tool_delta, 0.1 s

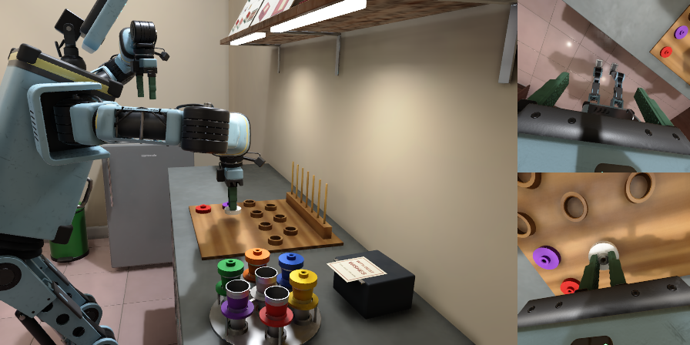R -73 393 1109, 2 100 0, 22 0 -98, 16. L -391 92 1393, 0 100 0, 57 0 -82, 110. Base. Camera 456, 0 26 97, 100 -1 0

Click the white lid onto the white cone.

R502553487499502511484 L500501500 B500500500
